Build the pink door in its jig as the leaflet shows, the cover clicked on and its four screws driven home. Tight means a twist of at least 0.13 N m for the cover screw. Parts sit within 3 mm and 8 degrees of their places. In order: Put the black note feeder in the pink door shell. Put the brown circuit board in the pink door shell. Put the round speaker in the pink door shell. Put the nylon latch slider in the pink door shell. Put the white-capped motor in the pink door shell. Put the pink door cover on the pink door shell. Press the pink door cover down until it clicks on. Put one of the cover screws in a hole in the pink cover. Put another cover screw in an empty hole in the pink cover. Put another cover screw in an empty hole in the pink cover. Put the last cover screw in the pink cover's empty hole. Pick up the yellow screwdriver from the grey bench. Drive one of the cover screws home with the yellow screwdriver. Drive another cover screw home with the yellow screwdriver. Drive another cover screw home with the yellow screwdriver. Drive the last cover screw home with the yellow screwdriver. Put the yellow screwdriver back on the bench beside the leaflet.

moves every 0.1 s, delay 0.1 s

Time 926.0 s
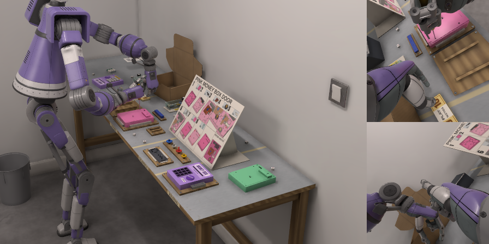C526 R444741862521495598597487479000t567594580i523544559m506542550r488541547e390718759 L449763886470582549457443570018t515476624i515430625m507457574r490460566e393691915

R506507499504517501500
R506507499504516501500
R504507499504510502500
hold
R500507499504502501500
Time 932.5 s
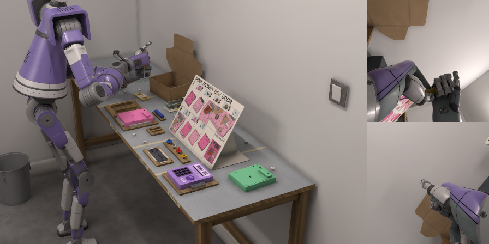C526 R448702877507492599599489492000t567594580i523544559m505542550r488541547e401715761 L450716862517440422403503476001t515466624i516444626m507457573r490460565e347730890

Lt503472488i505527486m500500497r500500497
Li505527487m500500497r500500497
Lm500500497r500500497
Lm500500497r500500497
Ri500501498m500501500r500500501
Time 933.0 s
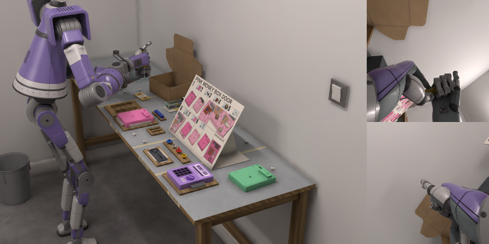C526 R449702877507492599599489492000t567594580i523544559m505542550r488541547e401716761 L450716862517440422403503476000t515465624i516444626m507456568r490460560e347731890

Ri499502518m500499521r501498520 Lm500500497r500499497
Ri500521539m500513546r501511544
Ri501534541m499540556r499538553 Li505528486m500500497
Rt498501500i501532526m500541539r499538537 Lt503474489m500499498r500499499
Ri501520509m500530515r499524513
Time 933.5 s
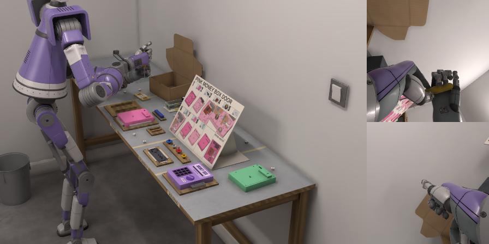C526 R449702877507492599599489492000t565595580i522560596m505552595r488550591e401715761 L450716862517440422403503476000t516464624i516444626m507456565r490459557e347731890

Rt498501500i500508502m500513503r499510503
Lt502474489m500499499r500498499
hold
R500500500500500500500
hold
hold
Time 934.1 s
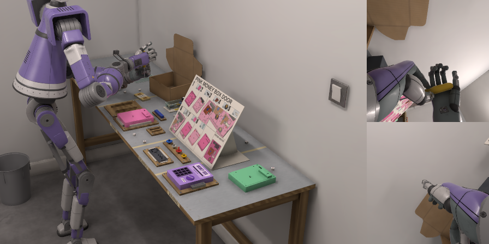C526 R449702877507493599599489492000t564596580i523580605m505584611r487578606e401715761 L450716862517440422403503476000t516464624i516444626m507454563r490456556e347731890

R504499492
R509497483
R511496475
R512496471t501500500 L499500501501501500500
R512497464 L494499510506503499500
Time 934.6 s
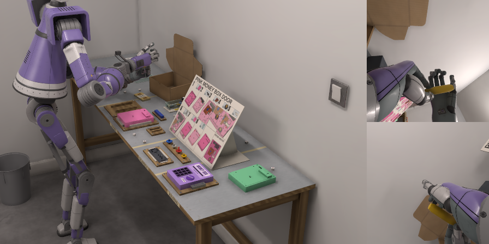C526 R453701867507493599599489492000t564596580i523580605m505584611r487578606e400710753 L450716862517440421403503477000t515464624i517444626m507454563r490456556e347730891

R511498461 L489498521512505499500
R509499467 L484498532519507500500
R506500476 L480499538524508502500
R503500488 L480502541526507505500e483479568
L482505542526506509500e483472567
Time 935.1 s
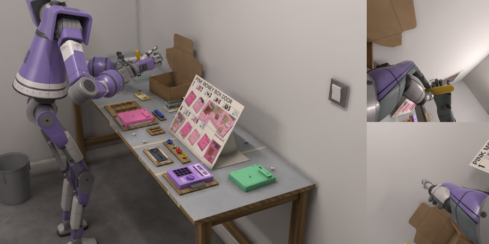C526 R457700852507493600599489492000t565596580i523580605m505584611r487578606e394703743 L442717875508467406401507489000t515464624i517444626m507454563r490456556e342728910

L484506543526503511500e482468561
L485507545525500512500e481464556
L486506548525497513500t505475489i505529485
L487504550524494514500
R500500500 L487502550522491514500
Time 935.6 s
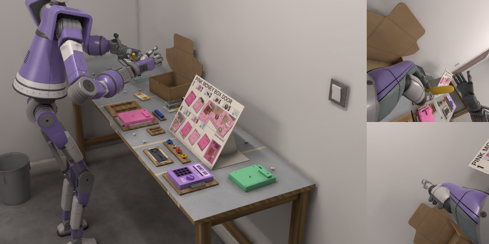C526 R457700852507493599599489492000t565596580i523580605m505584611r487578606e394703743 L434722899509515402401489489000t515464624i517444626m507454563r490456556e332710942

L487500551521489514500
L488497551520488513500
L488494551519486513500
L487491550517484511500
L486487550516483510500
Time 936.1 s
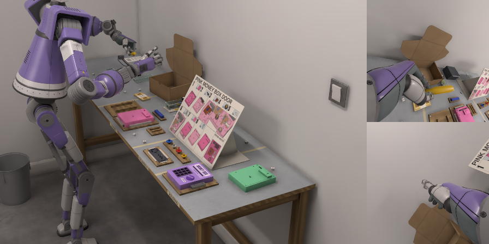C526 R457700852507493599599489492000t565596580i523580605m505584611r487578606e394703743 L427722927521553418412474461000t515464624i516444626m507454563r490456556e322686958

L485484548515483508500
L485483546514482507500
L485481544513482506500
L485479541512482505500
L488482533510486503500
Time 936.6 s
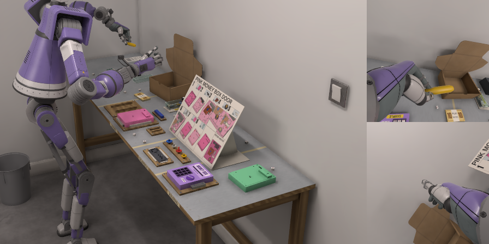C526 R457700852507493599599489492000t565596580i523580605m505584611r487578606e394703743 L419713955536577447436479426000t515464624i516444626m507454563r490456555e310666962

L491487523507490502500
L495494512504495501500
hold
hold
hold
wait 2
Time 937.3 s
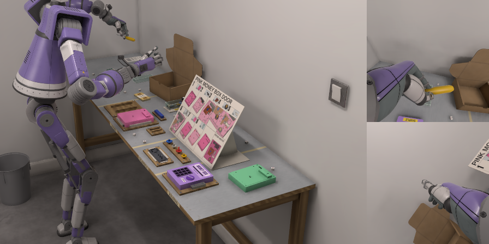C526 R457700852507493599599489492000t565596580i523580605m505584611r487578606e394703743 L417709962540581456443484419000t515464624i516444626m507454563r490456555e308662961

B501497494
Lt505475489 B503493483
B505488471
B508483459
B510478448
